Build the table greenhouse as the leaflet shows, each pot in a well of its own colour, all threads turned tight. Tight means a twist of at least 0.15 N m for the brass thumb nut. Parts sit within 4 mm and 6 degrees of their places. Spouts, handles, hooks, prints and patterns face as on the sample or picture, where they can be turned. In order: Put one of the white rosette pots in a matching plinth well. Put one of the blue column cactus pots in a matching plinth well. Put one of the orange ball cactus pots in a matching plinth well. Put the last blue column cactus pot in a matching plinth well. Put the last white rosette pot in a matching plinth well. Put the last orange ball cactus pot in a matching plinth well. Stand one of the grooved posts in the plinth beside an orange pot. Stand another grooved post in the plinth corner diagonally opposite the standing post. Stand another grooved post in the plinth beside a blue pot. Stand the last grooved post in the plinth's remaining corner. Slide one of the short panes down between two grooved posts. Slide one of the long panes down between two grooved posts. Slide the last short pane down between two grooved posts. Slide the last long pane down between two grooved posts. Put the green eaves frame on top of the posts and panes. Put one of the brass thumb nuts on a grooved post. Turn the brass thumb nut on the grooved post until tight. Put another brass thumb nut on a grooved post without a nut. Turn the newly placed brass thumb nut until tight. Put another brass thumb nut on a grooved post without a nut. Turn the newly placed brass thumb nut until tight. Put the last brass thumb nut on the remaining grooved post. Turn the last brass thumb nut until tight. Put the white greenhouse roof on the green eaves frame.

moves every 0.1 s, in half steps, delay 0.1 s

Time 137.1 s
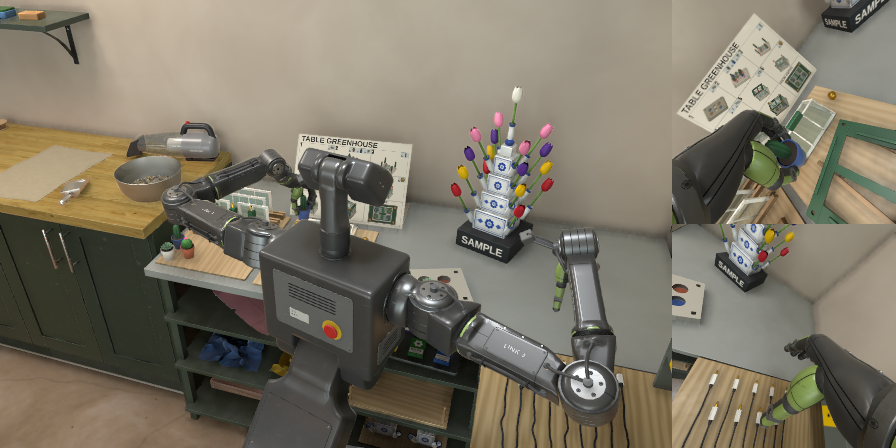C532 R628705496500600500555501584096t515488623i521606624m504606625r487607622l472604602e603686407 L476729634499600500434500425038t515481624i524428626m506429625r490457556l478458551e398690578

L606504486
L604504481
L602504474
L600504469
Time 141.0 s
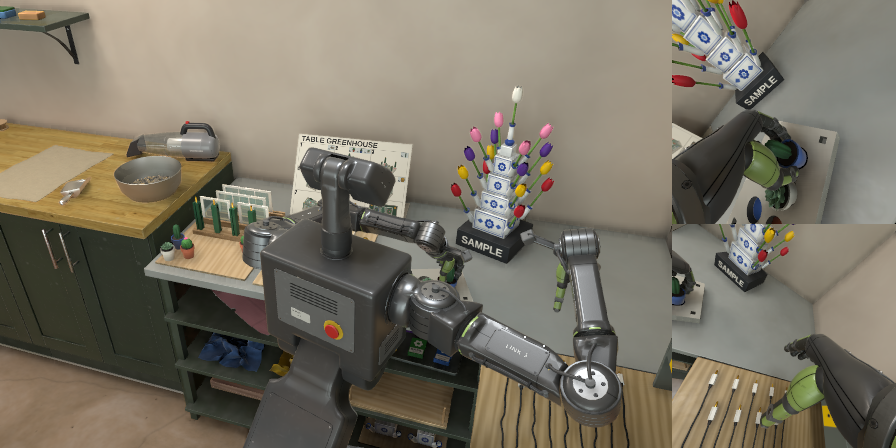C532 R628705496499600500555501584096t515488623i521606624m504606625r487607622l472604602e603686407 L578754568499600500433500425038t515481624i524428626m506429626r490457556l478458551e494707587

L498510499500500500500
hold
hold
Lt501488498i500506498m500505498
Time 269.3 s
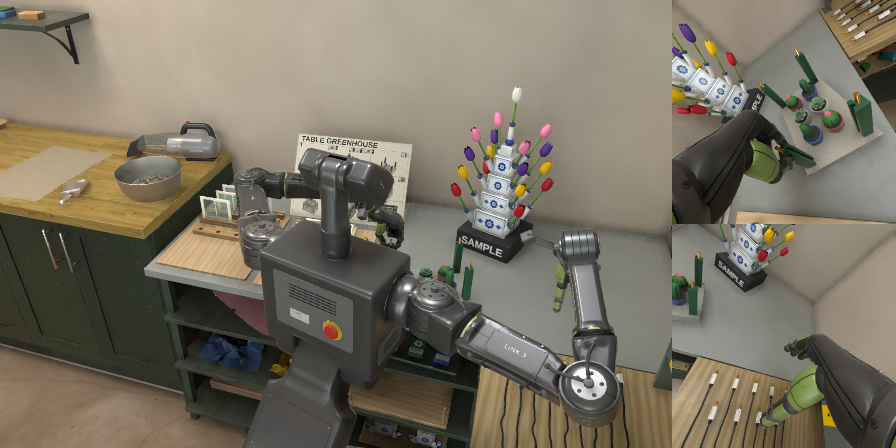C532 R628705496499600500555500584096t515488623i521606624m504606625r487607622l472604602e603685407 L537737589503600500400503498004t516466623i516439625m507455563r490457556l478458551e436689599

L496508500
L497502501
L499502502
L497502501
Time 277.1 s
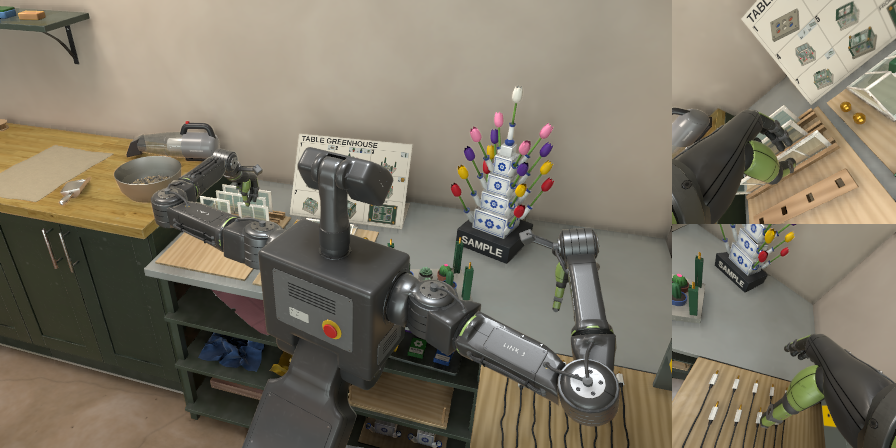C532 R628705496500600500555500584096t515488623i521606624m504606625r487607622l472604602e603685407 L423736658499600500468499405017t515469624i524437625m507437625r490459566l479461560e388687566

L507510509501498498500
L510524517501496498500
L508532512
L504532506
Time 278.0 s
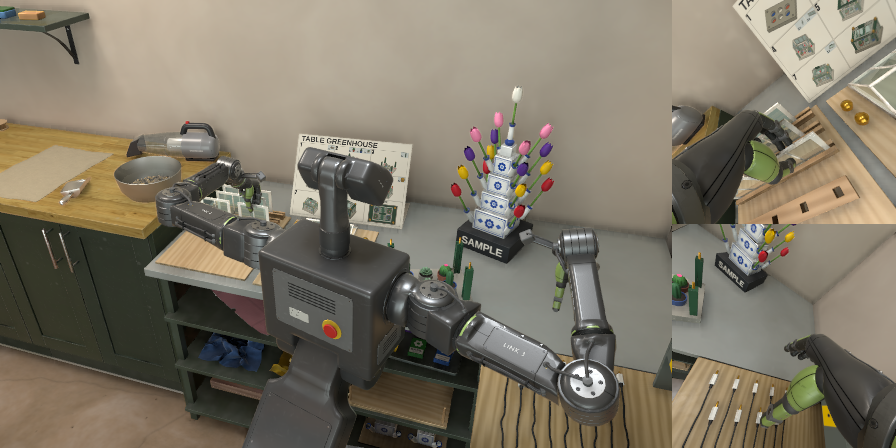C532 R628705496500600500555500584096t515488623i521606624m504606625r487607622l472604602e603685407 L424743661500600500470500405017t515469624i524437625m507437625r490459566l479461560e389687568

L500498500
Lt500496500i500504500m500505500
Lt500497500i500505500m500506500
Lt500497500m500505500
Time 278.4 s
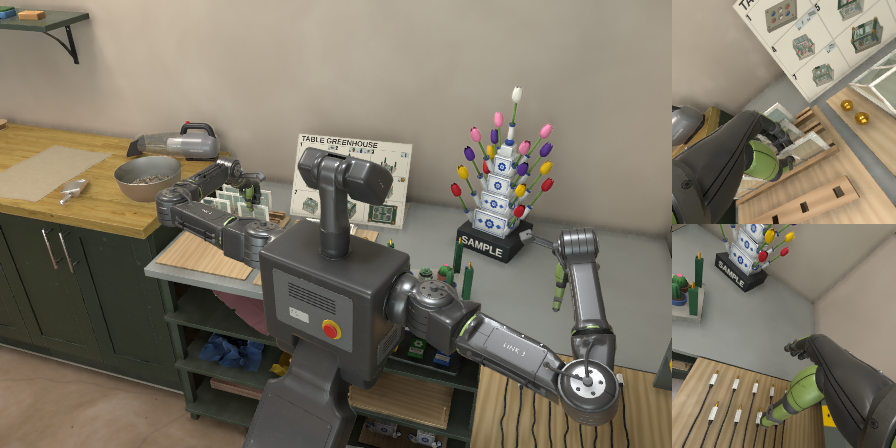C532 R628705496500600500555501584096t515488623i521606624m504606625r487607622l472604602e603685407 L424743661500600500470500405007t515465624i524442625m507444626r490459566l479461560e389687568

Lt500497500i500505500m500506500
Lt500496500i500505500
Lt499500500i500502500m500502499
Lt500495498i499501499m499503498r500500499l500500499
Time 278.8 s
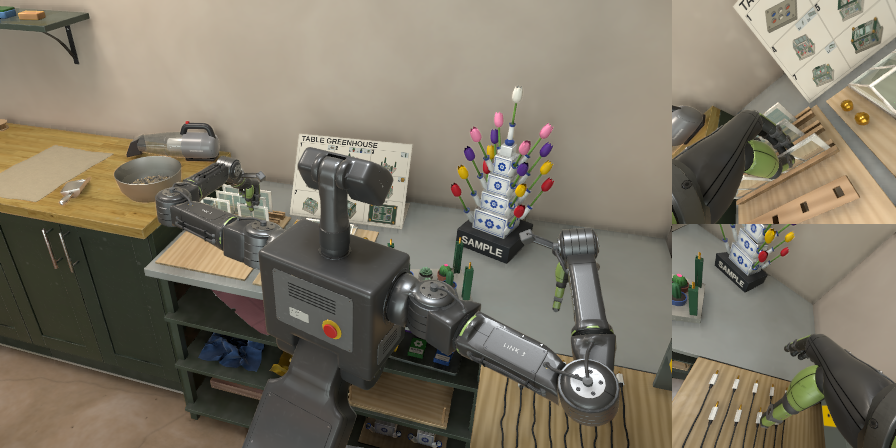C532 R628705496500600500555500584096t515488623i521606624m504606625r487607622l472604602e603685407 L424743661500600500470500405002t515464625i524447626m507447626r490459566l479461560e389687568

Lt501490496i499502498m499505497r500500497l500500497
Lt502487496i499504498m499506497
Lt501488496r500500497l501500497
L503488499m500507496r500500497l501499498
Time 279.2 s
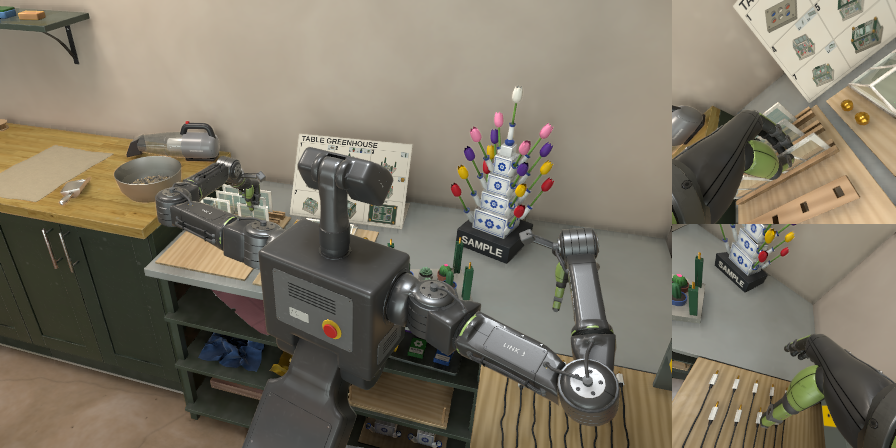C532 R628705496500600500555501584096t515488623i521606624m504606625r487607622l472604602e603685407 L424743661500600500470500405000t515462624i523447625m506447626r490460563l479461557e389687568

L503470499l501499498
L508448497r500500497l500500498
L518430493500504500500
L539426486500508500500r499500497l500500498
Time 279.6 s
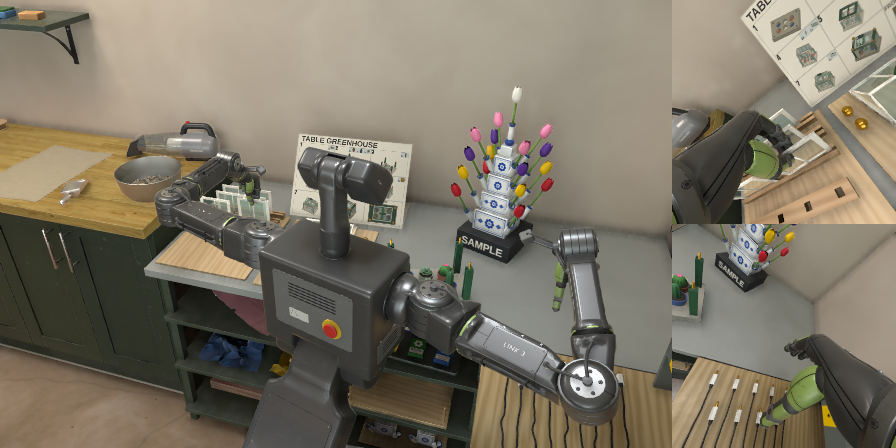C532 R628705496500600500555501584096t515488623i521606624m504606625r487607622l472604602e603685407 L426733660500600500469500405000t515462624i524447625m507448625r491460560l479460554e389687568

L561430478500512500500
L583442472500516500500
L594460468500518500500i499505498r500499498l500499498
L599472466500520500500
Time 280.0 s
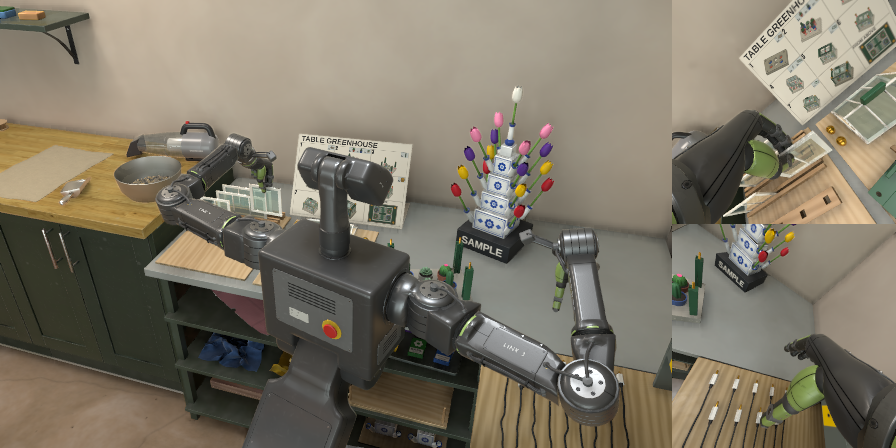C532 R628705496500600500555500584096t515488623i521606624m504606625r487607622l472604602e603685407 L440722655500600500460500408000t515462624i524447625m507448625r490460558l479460553e391686569

L599480466501520498500
L601486462501520498500
L599486462501520498500r500498499l500499500
L600486460501522498500
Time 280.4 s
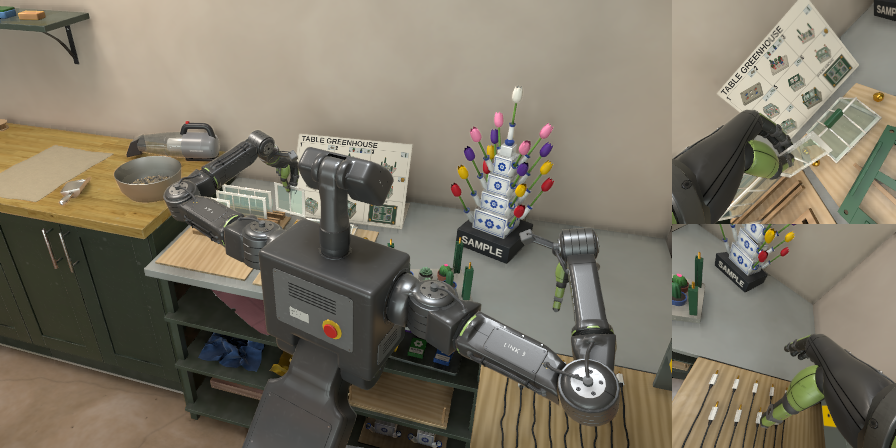C532 R628705496500600500555501584096t515488623i521606624m504606625r487607622l472604602e603685407 L464717647501600501446502416000t515462624i524447625m507448625r490458556l478459551e396687576

Re499500502 L596486458501520498500e531492530
L597486456500520500500
L595484456503520499500
L596486454501520498500
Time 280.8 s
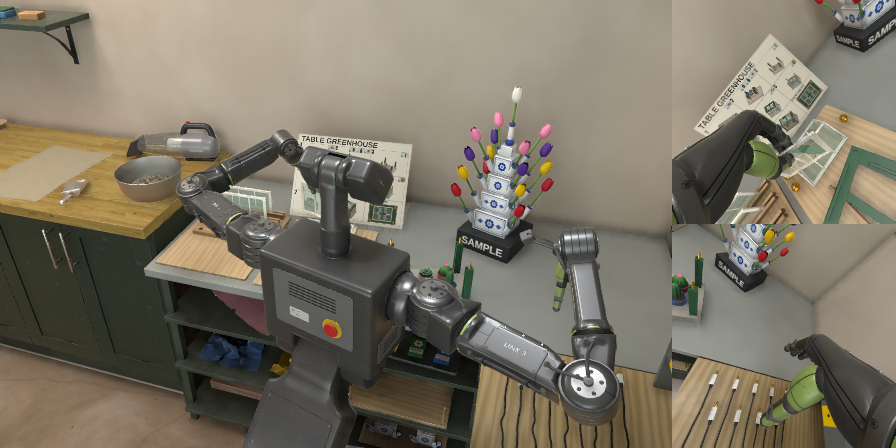C532 R628705496500600500555501584096t515488623i521606624m504606625r487607622l472604602e603685407 L485715637502600502433503426000t515462624i524447625m507448625r490457556l478458551e404686583

L593484455501520498500
Re499500502 L596484454501522498500e554490536
L594484453501522498500e558484533
Re500500500 L592484452501520498500e562488533
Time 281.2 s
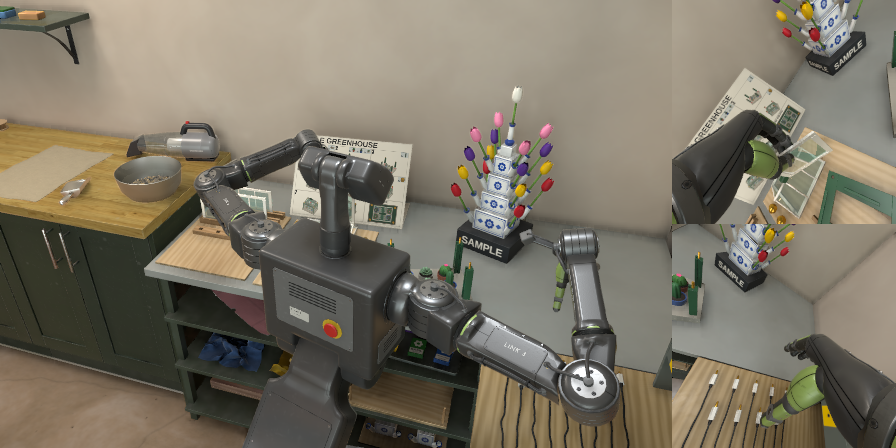C532 R628705496500600500555501584096t515488623i521606624m504606625r487607622l472604602e603685407 L504712629503600502424504436000t515462624i524447625m507448625r490457556l478458551e412685589

L591484450501520498500
L591484450501520498500
L591488450500520500500
L589484449501520498500
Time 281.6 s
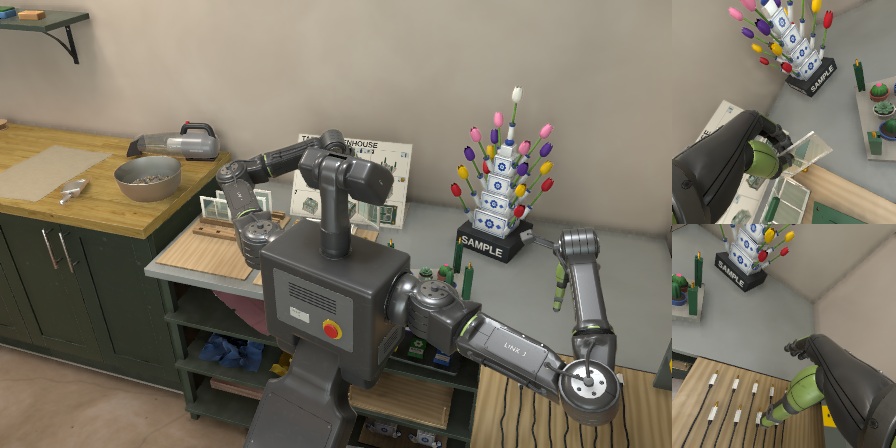C532 R628705496499600500555501584096t515488623i521606624m504606625r487607622l472604602e603685407 L526709617504600502414504449000t515462624i524447625m507448625r490457556l478458551e430682597

L589484444501520498500e577486518
L586484445501520498500e577486513
L589484444501520498500e583486509
L587484444501520498500e581484504
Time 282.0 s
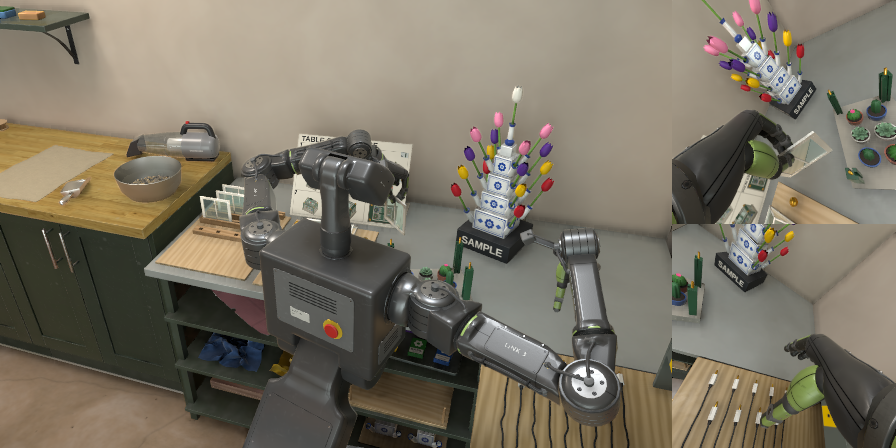C532 R628705496499600500555501584096t515488623i521606624m504606625r487607622l472604602e603685407 L546706605505600502407505463000t515462624i524447625m507448625r490457556l478458551e448679600

L585486443501520498500
L583486442501520498500
L586484441499520497500
L584484440500520496500
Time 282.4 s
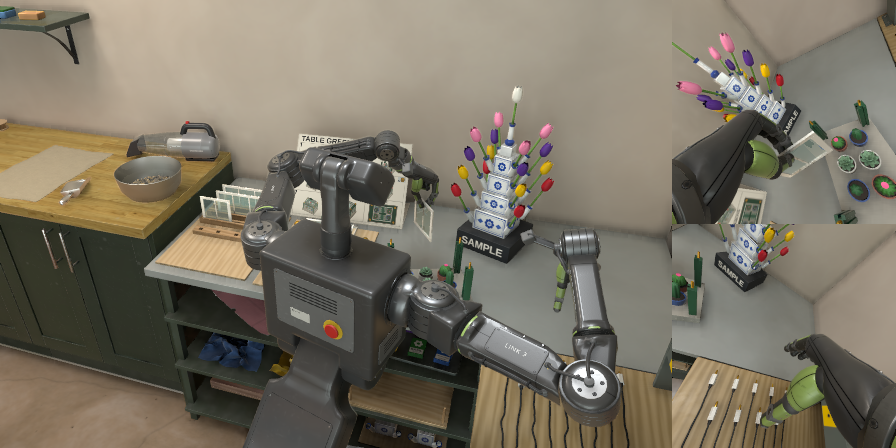C532 R628705496499600500555501584096t515488623i521606624m504606625r487607622l472604602e603685407 L566703592505600501403506477000t515462624i524447625m507448625r490457556l478458551e467677599

L582486439502520496500
L577490442501518498500
L574496444501518498500i499504499e575490471
L558504455501514498500
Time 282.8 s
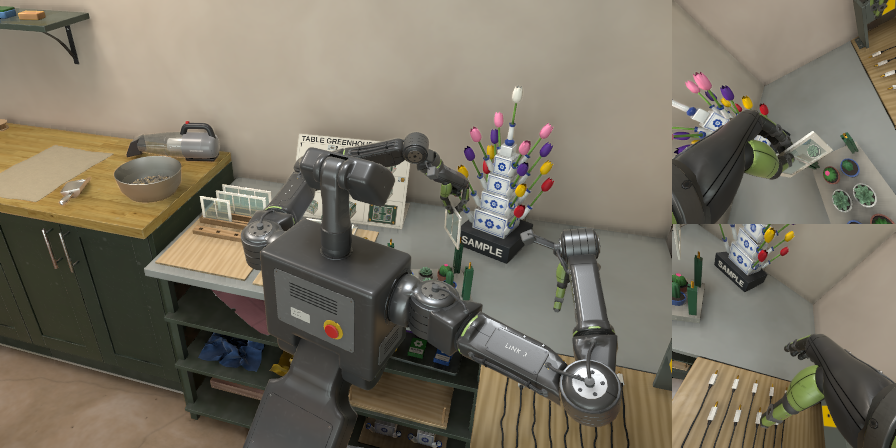C532 R628705496499600500555501584096t515488623i521606624m504606625r487607622l472604602e603685407 L584701580507600501401507492000t516462624i524447625m507448625r490457556l478458551e484675594

L537514470501510498500
L518516484
L504508495499502497500
hold
